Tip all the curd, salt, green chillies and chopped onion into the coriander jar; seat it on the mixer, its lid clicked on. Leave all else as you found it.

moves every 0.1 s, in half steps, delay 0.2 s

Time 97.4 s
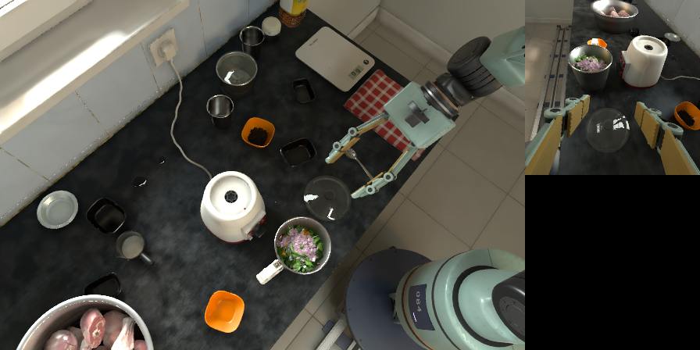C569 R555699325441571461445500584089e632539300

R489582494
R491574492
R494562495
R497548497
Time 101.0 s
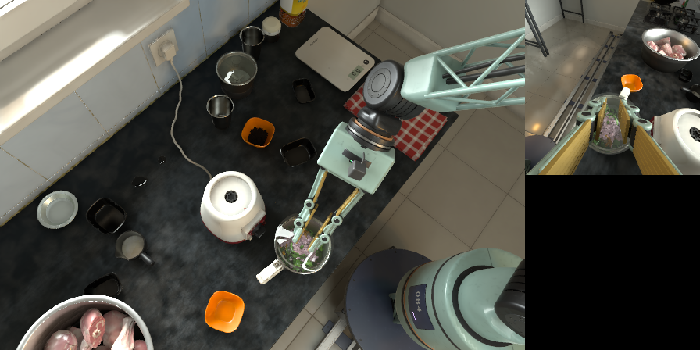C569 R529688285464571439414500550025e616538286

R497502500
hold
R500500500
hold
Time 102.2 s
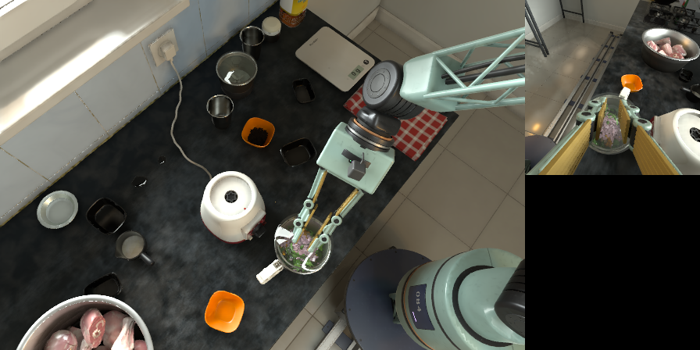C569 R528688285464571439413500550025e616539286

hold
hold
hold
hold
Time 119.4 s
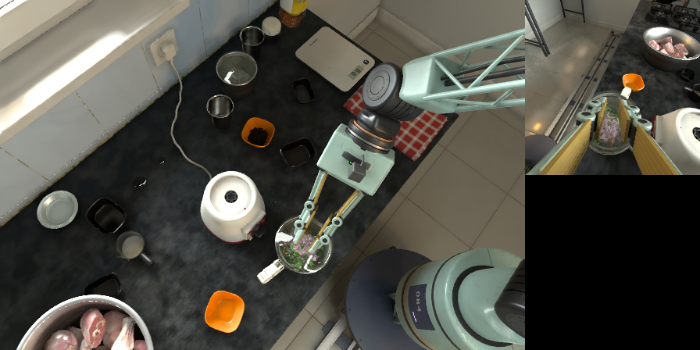C569 R529689285465571439413500550025e615539287

hold
R500500500
hold
R498502499504500498500
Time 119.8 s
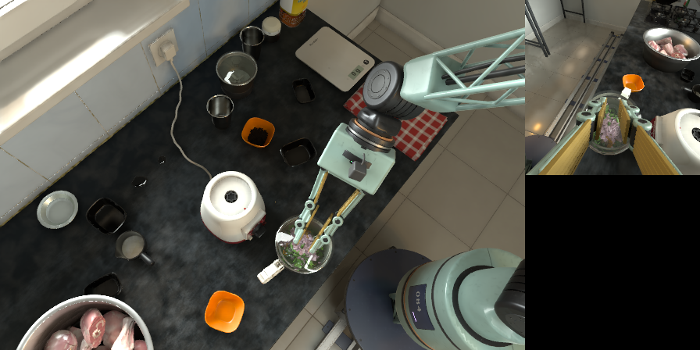C569 R529689285465571439413500550025e616539286

R498506499512500495500
R497510497514500493500
R498512499
R500512500
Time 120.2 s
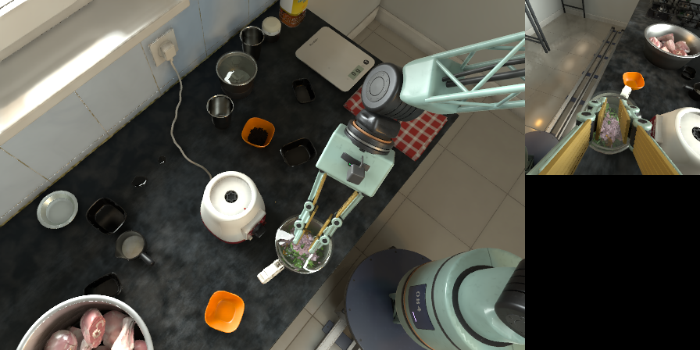C569 R529689284467574442413500550025e616538285

R502510501
R500510500
R500508500
R500508500
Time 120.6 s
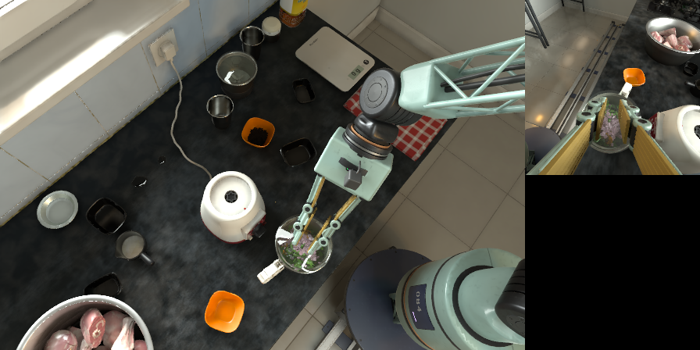C569 R529692284467576443413500550025e616538284

R500506500
R500506500
hold
hold
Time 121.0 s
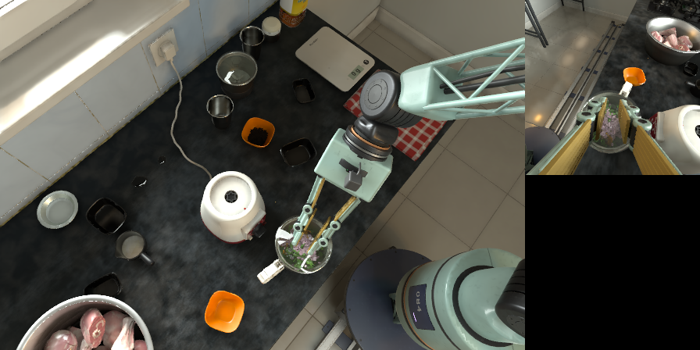C569 R529693284467576444413499550025e616538284

hold
hold
hold
hold
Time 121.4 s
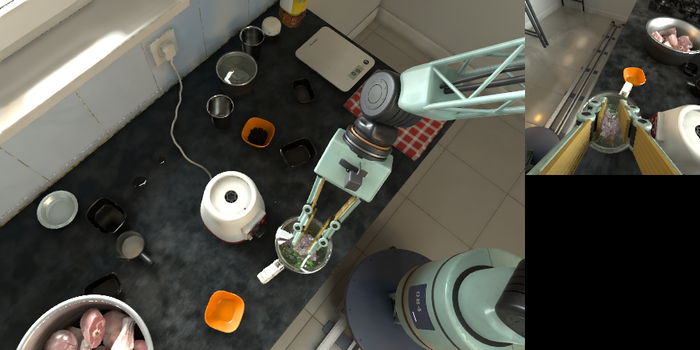C569 R529693284467576444413499550025e616538284

hold
hold
hold
hold
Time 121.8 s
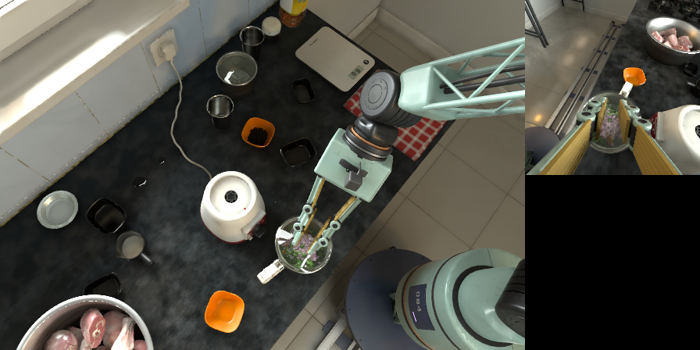C569 R529693284467576443413499550025e616538284

hold
hold
hold
hold
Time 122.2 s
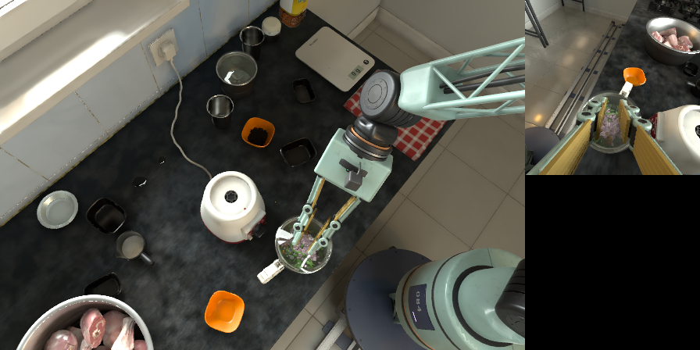C569 R529693284467576443413499550025e615538284

hold
hold
hold
hold
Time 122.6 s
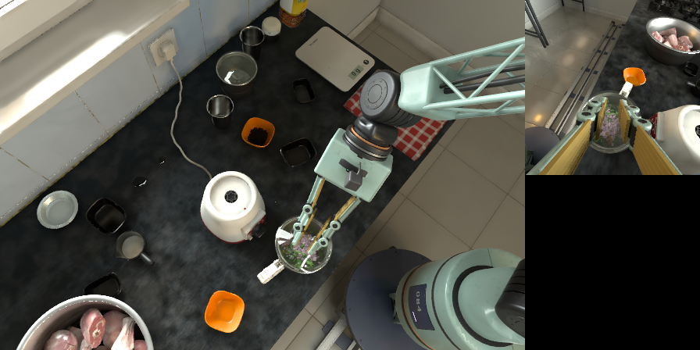C569 R529693284467576443413499550025e615538284

hold
hold
hold
hold
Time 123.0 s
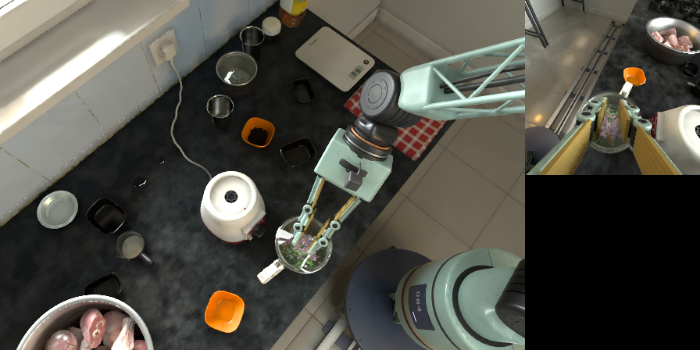C569 R529693284467576443413499550025e616538284

hold
hold
hold
hold
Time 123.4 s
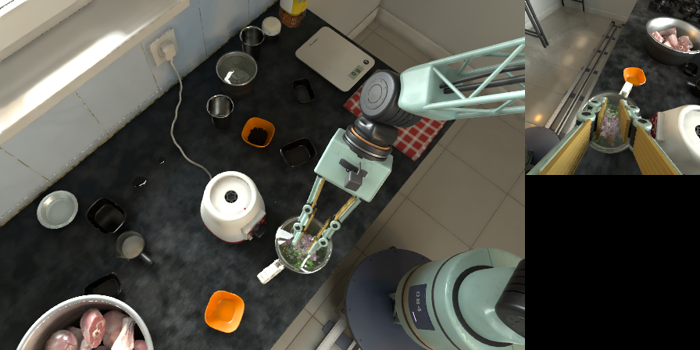C569 R529693284467576443413499550025e615538284

hold
hold
hold
hold
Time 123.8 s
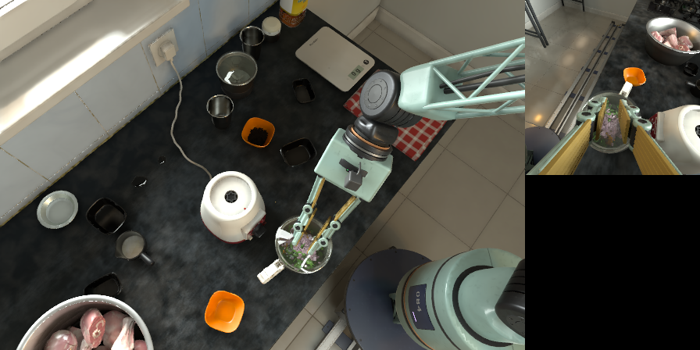C569 R529693284467576443413499550025e615538284

R500506500
R501504498
R501506498
R501508498
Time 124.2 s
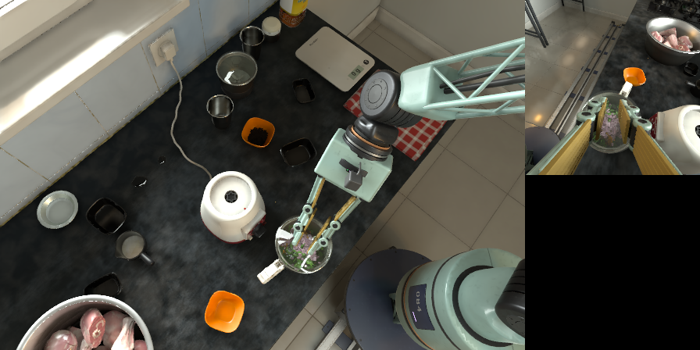C569 R529693284467576444413499550025e616538284

hold
hold
R498510499
R500514497501500496500
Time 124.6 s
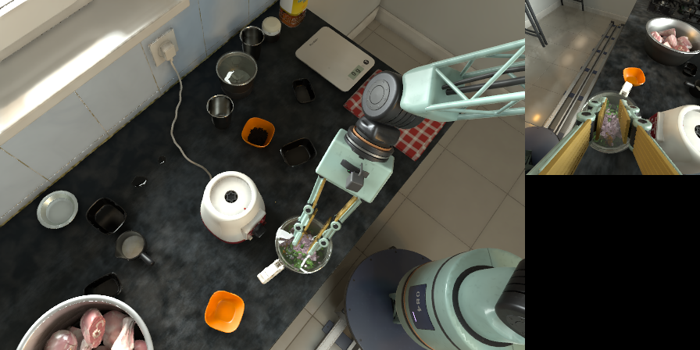C569 R529693284466575444413498550025e616538284

R500518497
R498520496501500493500
R497524497
R497526497
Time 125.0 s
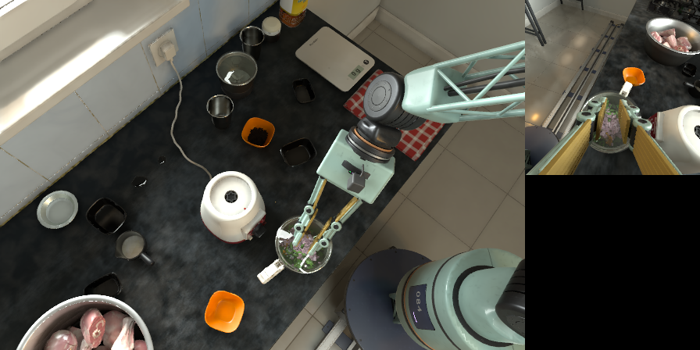C569 R529693284465576445413497550025e616538284

hold
hold
hold
hold
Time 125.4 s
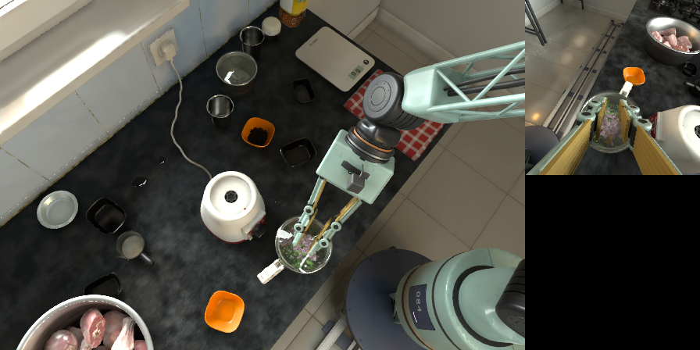C569 R529693284466576445413497550025e616538284

hold
hold
hold
hold
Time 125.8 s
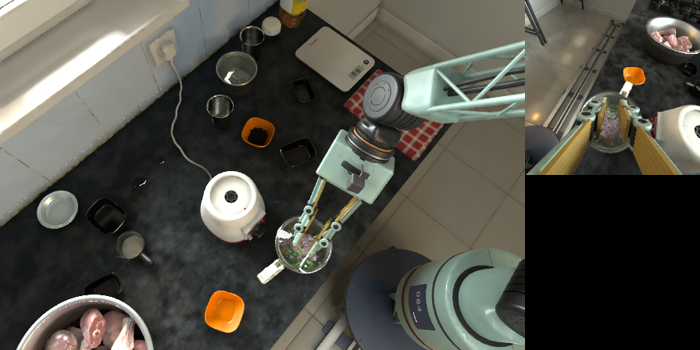C569 R529693284466576445413497550025e616538284

hold
hold
hold
hold
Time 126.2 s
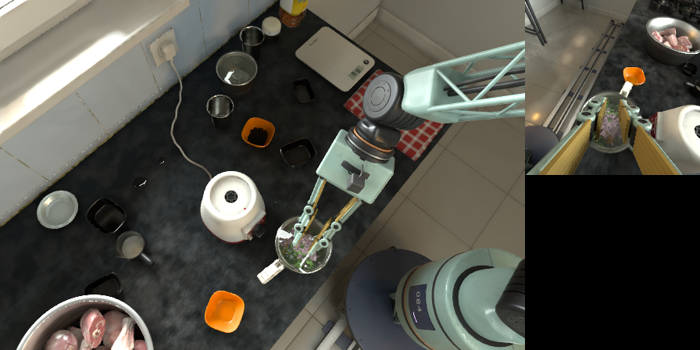C569 R529693284466576445413497550025e616538284

hold
hold
hold
hold
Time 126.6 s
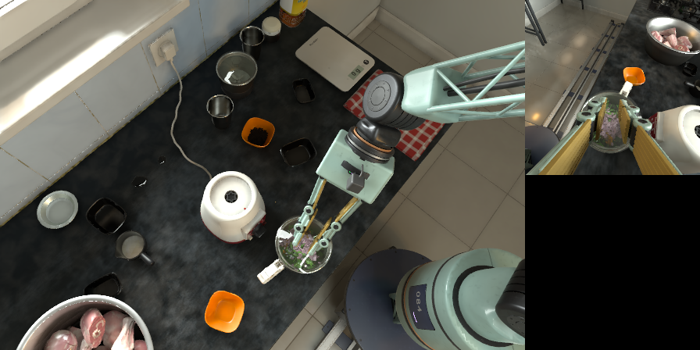C569 R529693284466576445413497550025e616538284

hold
hold
hold
hold
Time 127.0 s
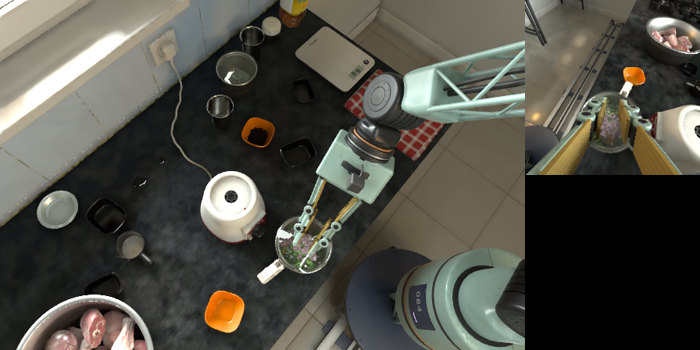C569 R529693284466576445413497550025e616538284

hold
hold
hold
hold
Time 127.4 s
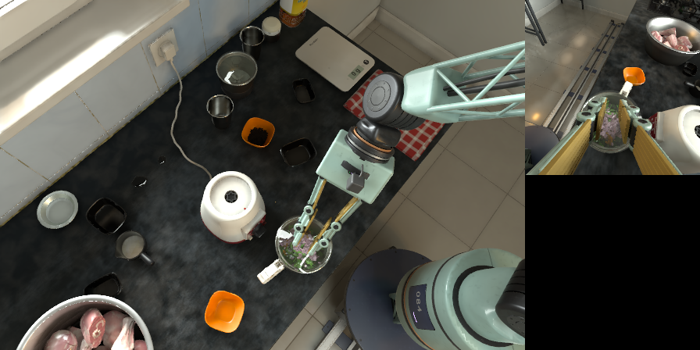C569 R529693284466576445413497550025e616538284

hold
hold
hold
hold
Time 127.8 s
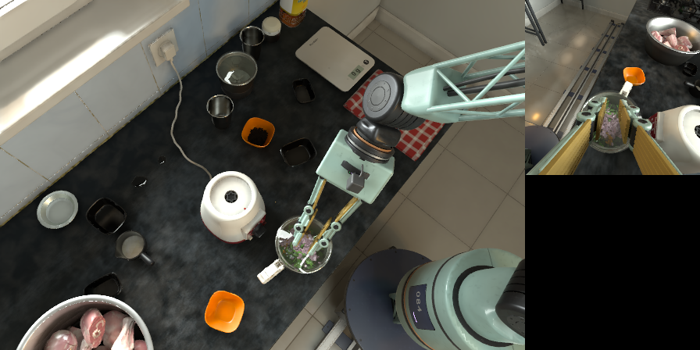C569 R529693284466576445413497550025e616538284

hold
R497520497498500493500
R497512497498500496500
R498506499498500499500
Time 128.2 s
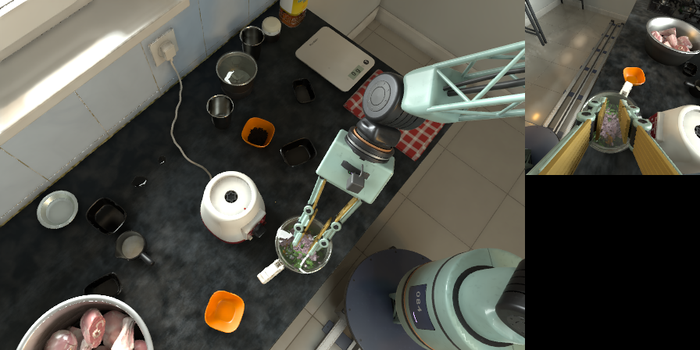C569 R529693284466576445413497550025e616538284

R498500499500502500500
R498498499
R501498498
R501500498
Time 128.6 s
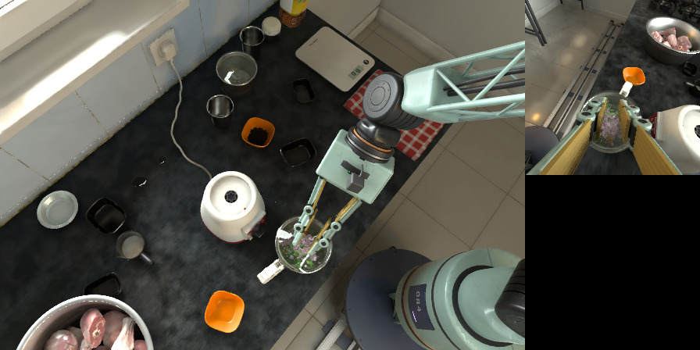C569 R529693284466576445414497550025e617538283

R500502500
R499504502498498499500
R499504502497498497500
R499504502497500497500
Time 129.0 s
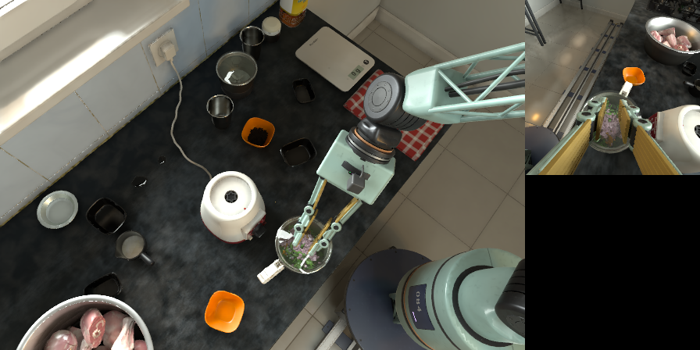C569 R529693284466576445414497550025e617538283

hold
R497506500
hold
hold
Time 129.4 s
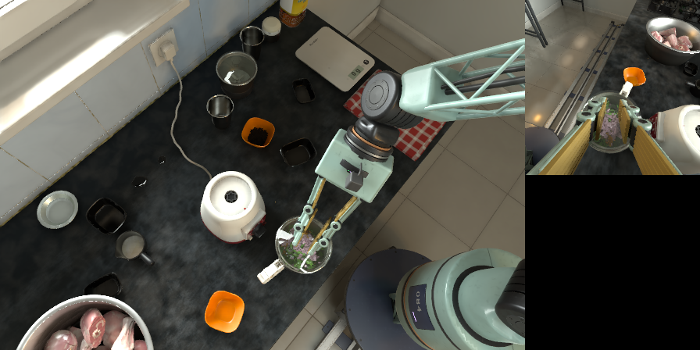C569 R529693284466576444413499550025e616538284

hold
hold
hold
hold
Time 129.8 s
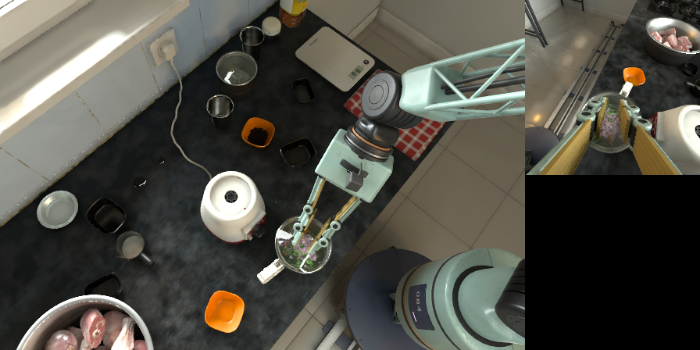C569 R529693284466575444413498550025e616538284

hold
hold
hold
hold
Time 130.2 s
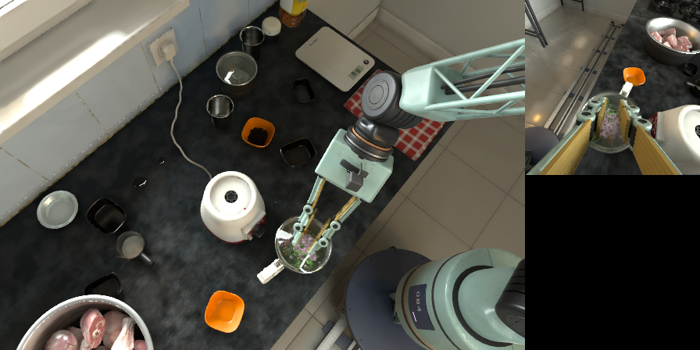C569 R529693284466575444413498550025e616538284

hold
hold
hold
hold
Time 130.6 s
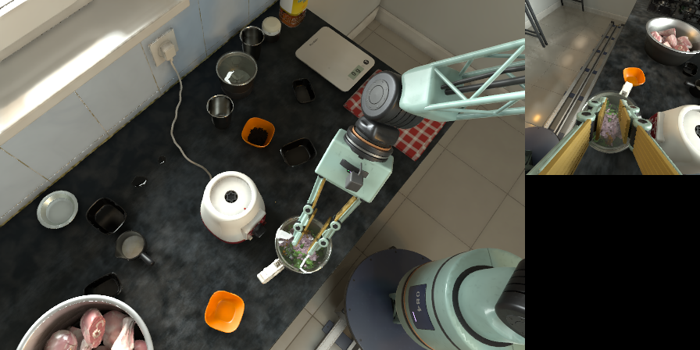C569 R529693284466575444413498550025e616538284

hold
hold
hold
hold
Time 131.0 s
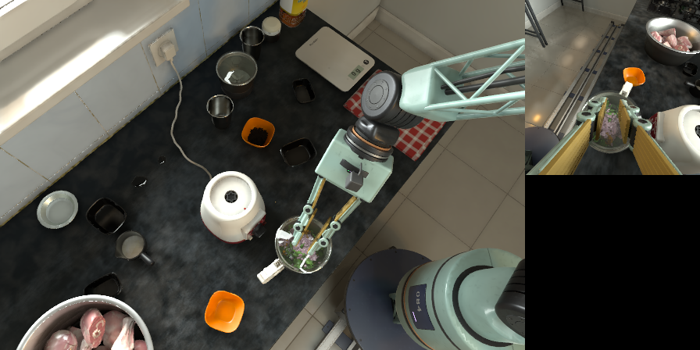C569 R529693284466575444413498550025e616538284

hold
hold
hold
hold
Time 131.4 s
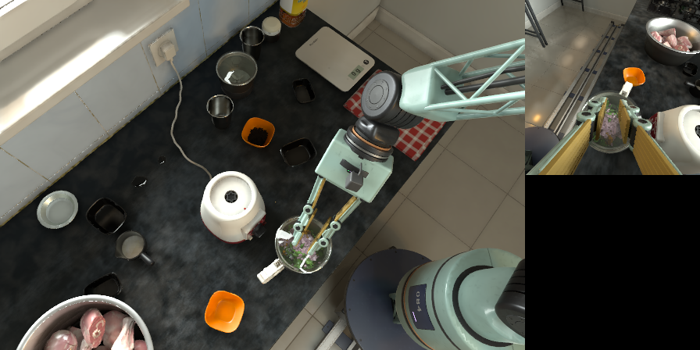C569 R529693284466575444413498550025e616538284

hold
hold
hold
hold
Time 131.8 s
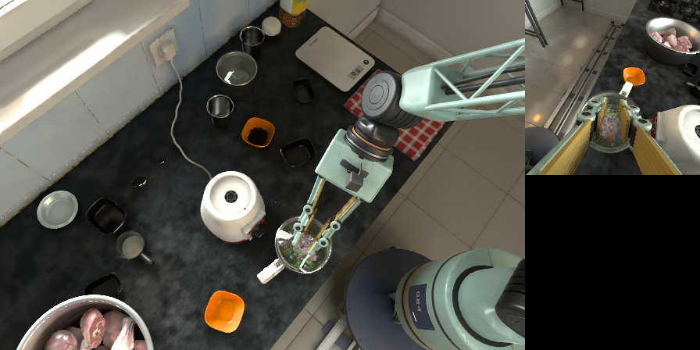C569 R529693284466575444413498550025e616538284

hold
hold
hold
hold
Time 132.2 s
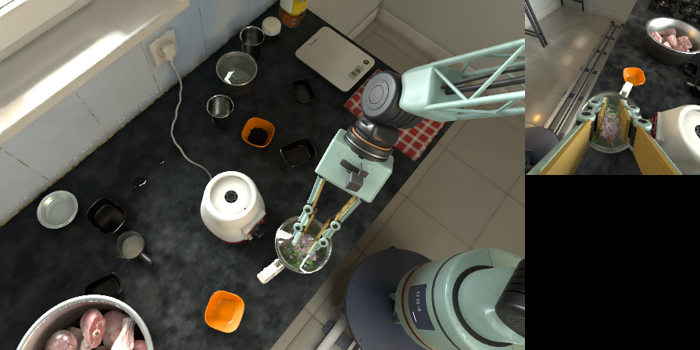C569 R529693284466575444413498550025e616538284

R498508499499500494500
R498510499
R497512497501500493500
R497514497
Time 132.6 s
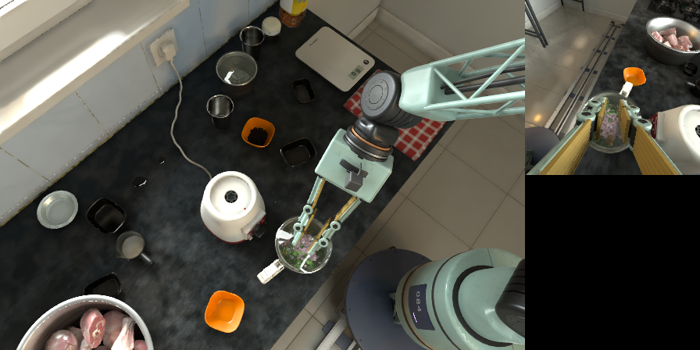C569 R529693284467576444413499550025e616538284

R497516497501500493500
R498516499
hold
hold
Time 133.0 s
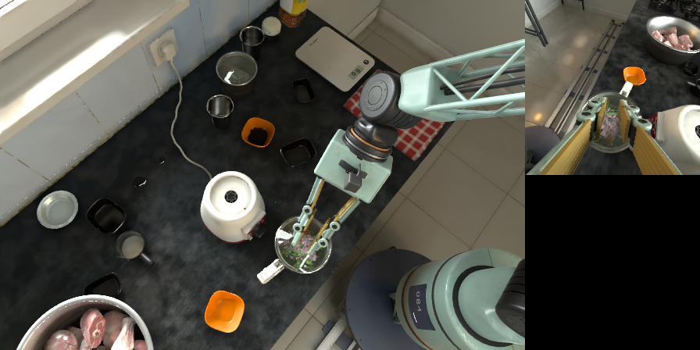C569 R529693284467576444413498550025e616538284

hold
R497518497501500493500
R495520496501500490500
R495524496
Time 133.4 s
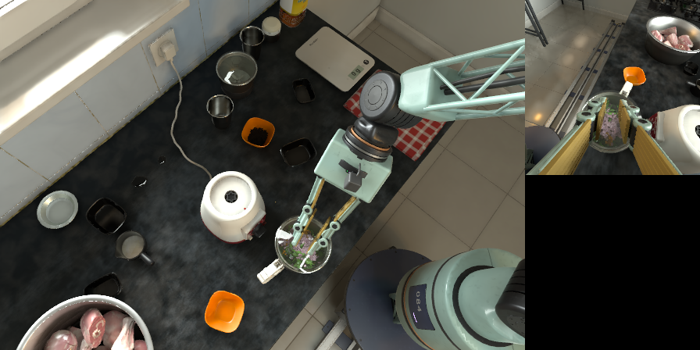C569 R529693284467576444413499550025e616538284

R495526496501500490500
R497528497
hold
hold
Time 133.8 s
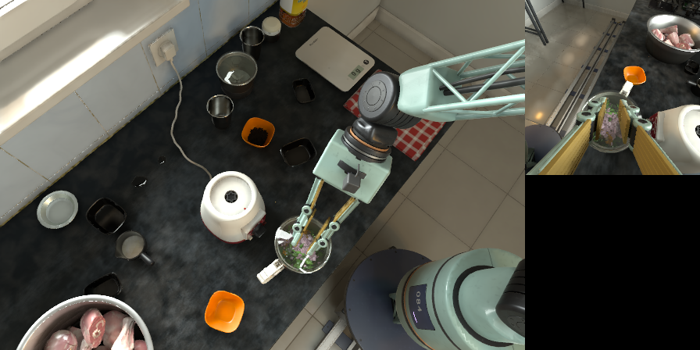C569 R529693284468577445413499549025e615538283

hold
hold
hold
hold
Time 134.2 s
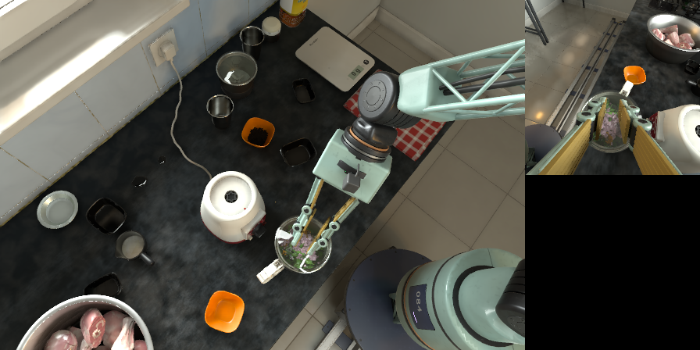C569 R529693284468577445413499549025e615538283

hold
hold
hold
hold
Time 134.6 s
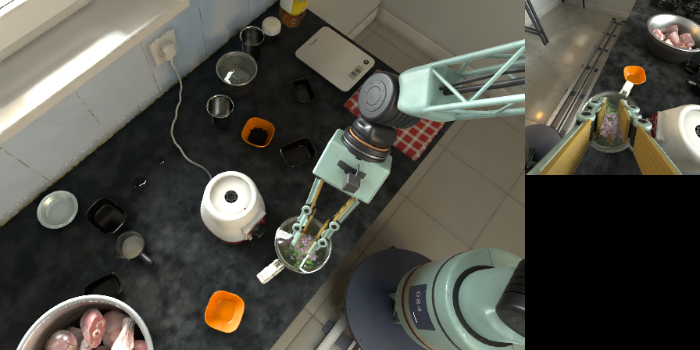C569 R529693284468577445413499549025e615538283

hold
hold
hold
hold
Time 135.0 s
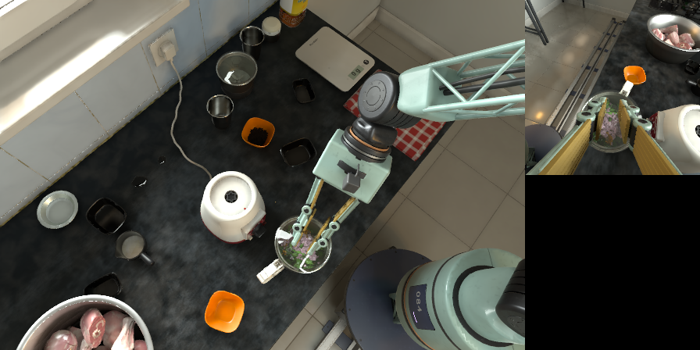C569 R529693284468577445413499549025e615538283

hold
hold
hold
hold
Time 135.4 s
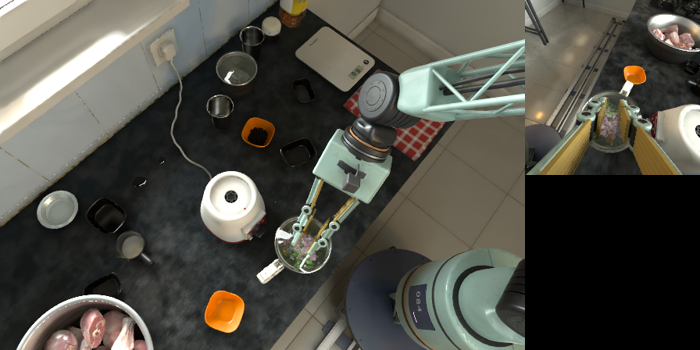C569 R529693284468577445413499549025e616538283

hold
hold
hold
hold
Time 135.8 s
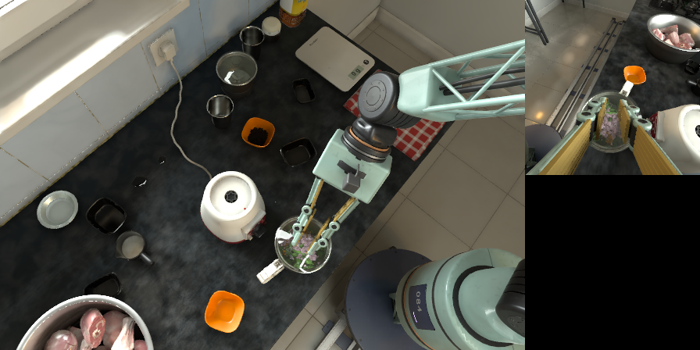C569 R529693284468577445413499549025e616538283

hold
hold
hold
hold
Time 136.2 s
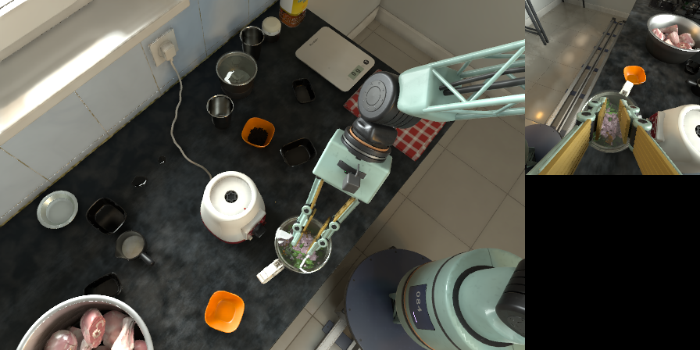C569 R529693284468577445413499549025e616538283

hold
hold
hold
hold
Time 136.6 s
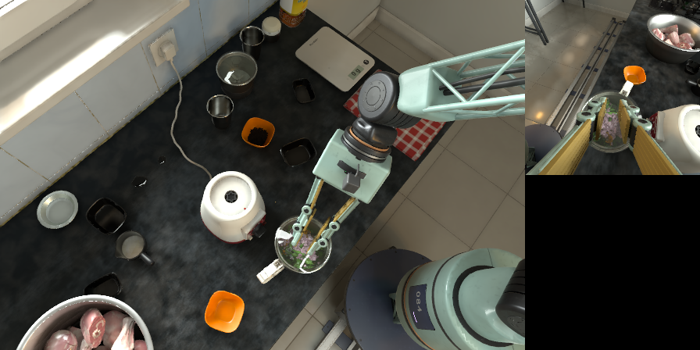C569 R529693284468577445413499549025e616538283

hold
hold
hold
hold
